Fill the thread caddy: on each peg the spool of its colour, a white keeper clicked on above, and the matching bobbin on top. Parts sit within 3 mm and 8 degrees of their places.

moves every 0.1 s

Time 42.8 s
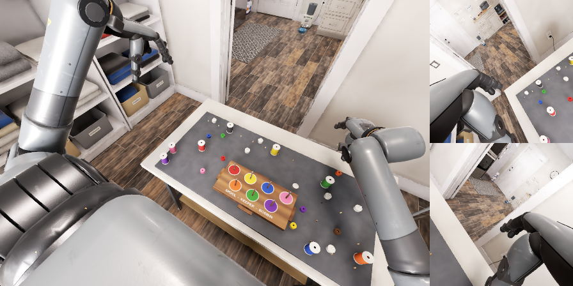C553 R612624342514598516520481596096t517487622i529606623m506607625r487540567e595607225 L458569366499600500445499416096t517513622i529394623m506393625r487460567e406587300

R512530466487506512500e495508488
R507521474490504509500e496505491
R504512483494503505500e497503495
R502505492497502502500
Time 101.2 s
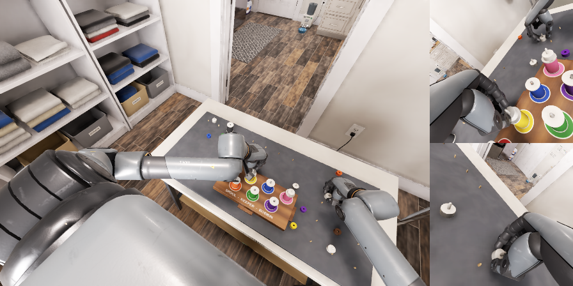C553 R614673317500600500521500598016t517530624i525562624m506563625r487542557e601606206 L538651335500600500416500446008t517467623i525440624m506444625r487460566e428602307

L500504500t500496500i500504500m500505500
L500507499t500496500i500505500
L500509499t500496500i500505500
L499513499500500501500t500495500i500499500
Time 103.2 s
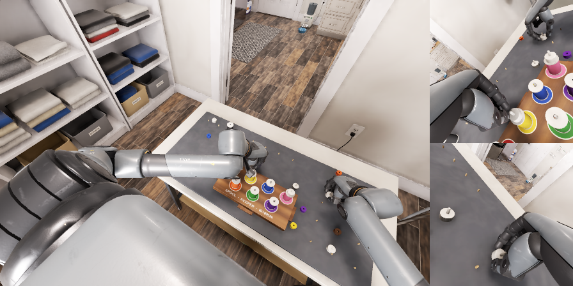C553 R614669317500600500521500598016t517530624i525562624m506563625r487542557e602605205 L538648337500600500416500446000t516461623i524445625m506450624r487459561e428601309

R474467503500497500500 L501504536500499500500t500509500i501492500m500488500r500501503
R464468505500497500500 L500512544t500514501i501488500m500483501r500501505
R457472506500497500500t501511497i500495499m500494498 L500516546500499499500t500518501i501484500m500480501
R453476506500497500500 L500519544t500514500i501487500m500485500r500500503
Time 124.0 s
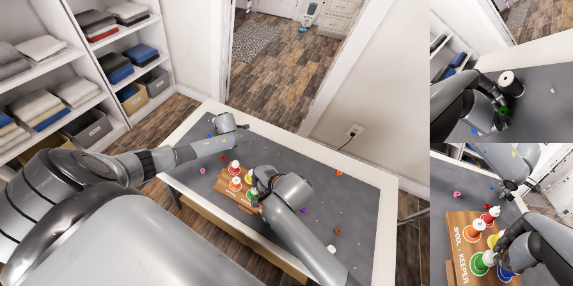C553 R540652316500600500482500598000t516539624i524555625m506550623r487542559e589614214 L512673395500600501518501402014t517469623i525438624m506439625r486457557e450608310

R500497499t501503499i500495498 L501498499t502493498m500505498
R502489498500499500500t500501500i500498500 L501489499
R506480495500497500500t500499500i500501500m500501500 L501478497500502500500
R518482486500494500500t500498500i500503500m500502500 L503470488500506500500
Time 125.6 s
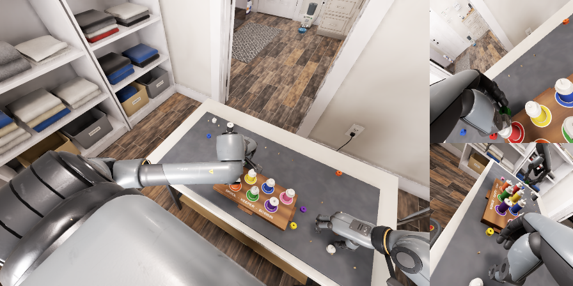C553 R592658278500600500432500573040t517518624i526575624m506575624r487541567e619573182 L530646340500600501446501416013t517469624i525438624m506440625r486457557e428606302

R528518477499491500500 L516495451499517500500t500492498
R519516484499494500500 L515497455499514500500t500493498i500503499m500504498
R511513492500496500500 L513499461500512500500
R504508497 L509503472500509500500
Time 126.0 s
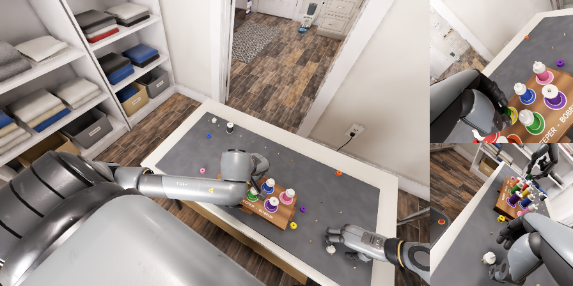C553 R601665271500600500424499566040t517518624i526575624m506575624r487541567e618572181 L537644319500600501427500431014t517469624i525438624m506440624r486457557e429608300

L506505483499505499500
L502504493499502499500
R499500500 L500502498
hold
hold
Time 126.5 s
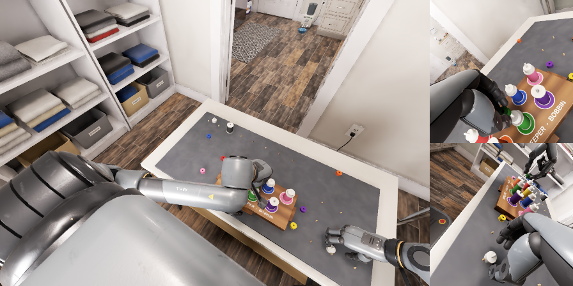C553 R602666271500600500424500565040t517518624i526575624m506575624r487541567e618573181 L538646316500600500425500434014t517469624i525438624m506440624r486457557e430609299

R498504501t500504500i500498500m500497500 L501503500
R497509502t500505500i500496500m500495500 L501506500
R498514502 L501506500
R499516501t500501500i500499500m500501500 L501505500
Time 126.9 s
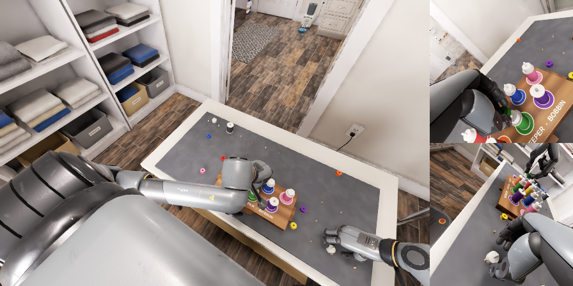C553 R601669271500600500424500565033t517523624i526572624m506571624r487541567e618576182 L539648316500600500425500433014t517469624i525438624m506440624r486457557e430609299

R500514500t500504499i500499500m500499499r500500499 L500506500
R500510499t500501500m500499500r500499500 L500506499
Rt500502500
Rt501505499i500498500m500497500r500500499 L500501500
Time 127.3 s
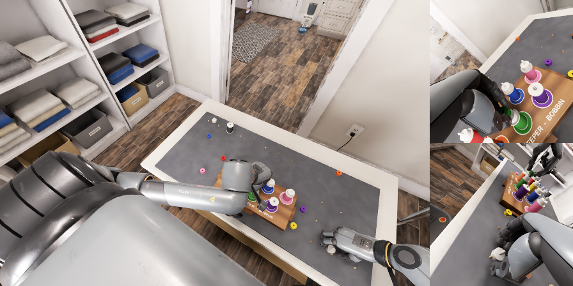C553 R601674271500600500424500565030t517524623i526571624m506570624r487540566e617578183 L539650316500600500425500433014t517469624i525438624m506440624r486457557e430609298

Rt500499500i500499500m500500501r500501500
hold
Rt500500501i500499500m500498500r500500501 L499501500t501495498i500502499m500503499
R500500500500501500500t500503500i500497500m500494499 L499504500t500498500i500501500m500501500
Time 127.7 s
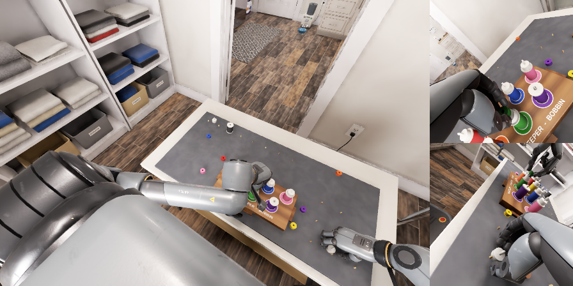C553 R601673271500600500424500565029t517525623i526570624m506570625r487541566e617578183 L539650316500600500425500433014t517469623i525438624m506440624r486457557e430609298

R500500500500502500500t500504500 L500507500t500501500i500499500m500499500e500499502
Rt500505500i500497500m500495500 L500506500t500501500i500499500m500499500
Ri500497500m500496500 L500503500t500502500i500498500m500498500
Rt500501500i500497500m500496500 L500501500t500502500i500497500m500497500
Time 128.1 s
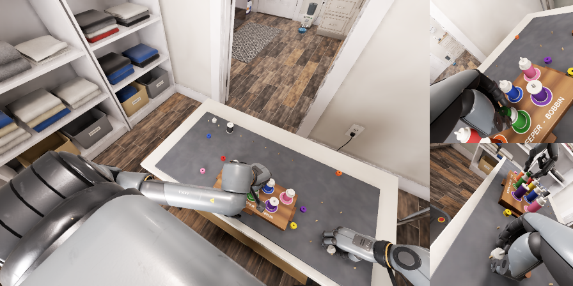C553 R601673271500600500426500567020t517529624i525567624m506564625r487540567e617578182 L539652316500600500425500433017t517471624i525437624m506438625r486457557e430609298

Rt500498500i500497501m500501500 Lt500505500i501494500m500493500r500501501
Ri500496501 Lt500508500i501491500m500490500r500501505
Ri500495500 Li501493500r500503507
Rt500504499i500499499m500497499 Lm500495500r500502507
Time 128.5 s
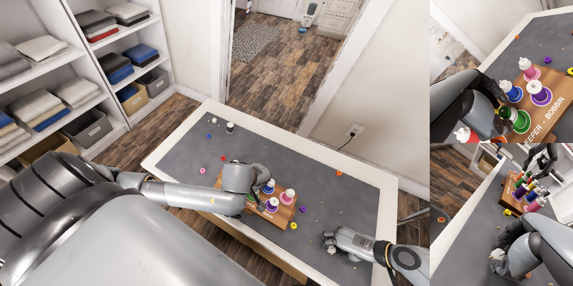C553 R601673271500600500426500567020t517527624i525563625m506564625r487540567e617578182 L539652316500600500425500433033t516478624i526428624m506429625r487459561e430609298

R500500500t501509498i500498498m500495498r500500498 L500500500r500501505
R499494500500501500500t500507499i500499499m500496499r500500497 L500495500t500502500i500499500m500498500r500500503
R498483501500503500500 L500485500r500500502
R491473507500506500500i500497499r500500497 L495478507
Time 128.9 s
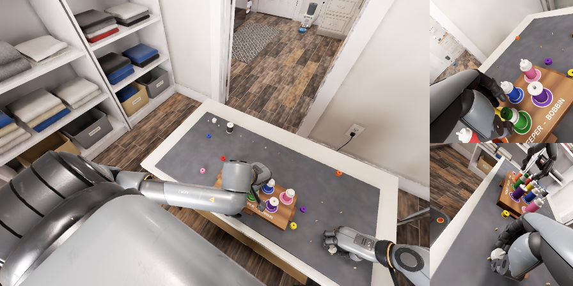C553 R600670271500600500427500568018t517529624i525564624m506563624r487540564e617576181 L539650316501600500425500433037t516480624i526427624m506426625r487460566e429609299

R478468517500510500500t501507498i500496499m500496499r500500497 L488477519
R468470525499513500500 L480484531
R461474530499515500500r500500497 L475495540
R458479532500517500500t501507498m500495498 L474505543
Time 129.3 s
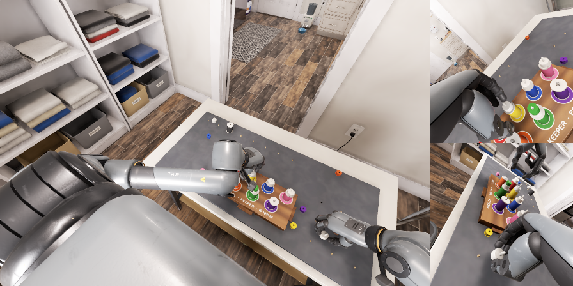C553 R590659279500600499438501578017t517529623i525563624m506563625r487540561e617576182 L533643326500600500425501434038t516481624i526427624m506426625r487460566e422602303

R458482532501518500500r500500497 L474510542
R458485533501518500500t501508498i500496499r500501498 L475514540
R457487534501518500500t501510498i500495499m500495498r500501498 L475518539
R459490532500516500500 L476521538
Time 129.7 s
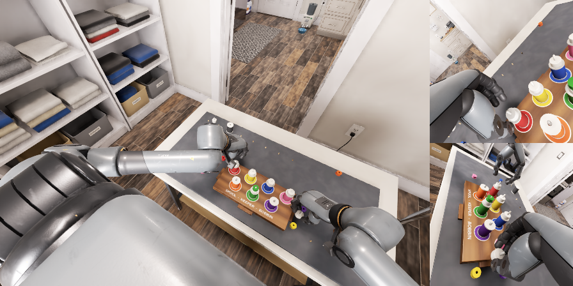C553 R569651295499600500463500593017t517529623i525563624m506562624r487541558e609595189 L520649346500600500425500434038t516481624i526427624m506426625r487460566e415594304

R462494530500513500500m500494498r500501499 L476525537
R470499524501510499500r500501499 L480527532
R479504516501507499500t500509498m500495498 L485528524
R489506507500504500500t500507498i500497499m500496498r500501499 L491525514
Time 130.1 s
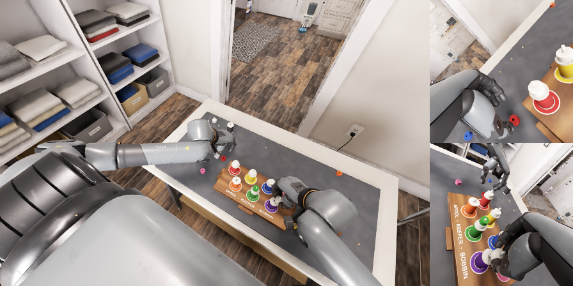C553 R556650305500600500479500598017t517529624i525563624m506562624r487542557e599608200 L512661359500600500425500434038t516481624i526427624m506426625r487460566e414592305

R497503502 L496520506
R500501500 L499512502
L500506500
Le500499502
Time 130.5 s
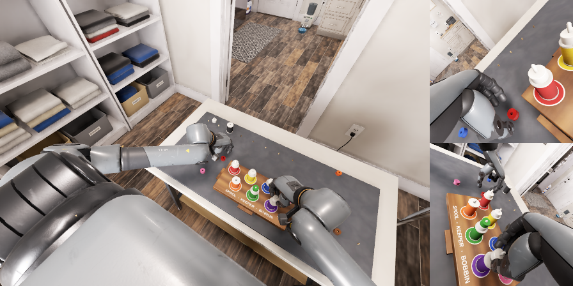C553 R555651306500600499480500598017t517529623i525563624m506562624r486543556e597609201 L510667361500600500425500434038t516481624i526427624m506426625r487460566e416595304

L500500500
hold
hold
hold
R501503500 L502502499t500496500i500502500m500503500
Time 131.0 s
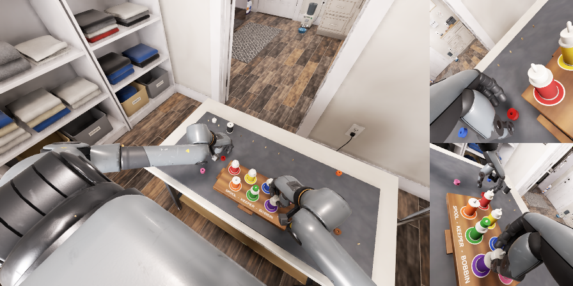C553 R555651306500600500480500598017t517529623i525563624m506562624r486543556e598609201 L511667361500600500425500434038t516481624i526427624m506426625r487460566e415594305

R501505500 L503506498t500495500i500504500m500505500
R501506500 L503511498
R500505500 L501514499t501496499i500501500m500502499
R500507499 L500512500t500499500i500501500m500501500
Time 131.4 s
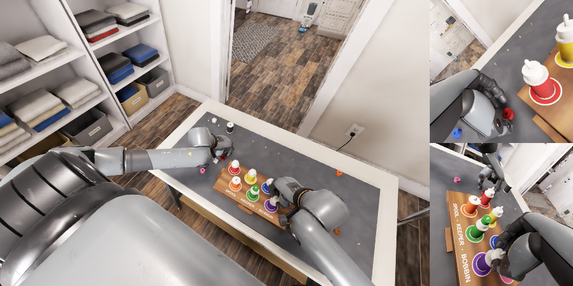C553 R555653306500600500480500598017t517529623i525563624m506562624r486543556e597609200 L512671361500600500425500434029t517476624i526430624m506431625r487460566e417596304

R500508499 L499508500t500498500m500502500
Lt500495499i500503499m500503499r500500498
R500502500 L500501499t500501500i500501500m500500499r500500501
Lt500502500m500499500r500500501
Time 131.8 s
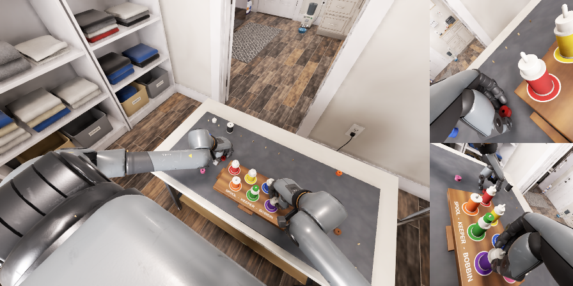C553 R555656306500600500480500598017t517529623i525563624m506562624r486543556e597609200 L512673361500600500425500434024t517472623i525432624m506433624r487460566e418597303

Lr500500501
Rt500505499i500498500m500497499 Lt500499501i500501501m500501501
R500500500500501500500t500502500i500499500m500499500 L500500500500498500500t500496500i500504500m500504500
R500500500500502500500t500499500i500501500m500501500 L500500500500497500500t500495500i500505500m500505500
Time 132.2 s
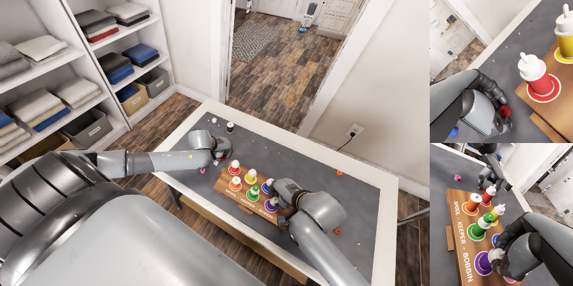C553 R555656306500600500481500598018t517529624i525563625m506563624r486543556e597609200 L512673361500600500426500432023t517473624i525433625m506434624r487460567e418598303

R500500500500502500500t500499500i500501500m500501500 Lt500495500i499506500m500505500
Rt500498500i500502500m500502500 Lt500496500i500505500m500505500
Rt500498500i500503500m500502500 Lt500496500i500505500m500505500
R500499500t500495500i500505500m500506500r500499502 Lt500501500i500501500m500505500
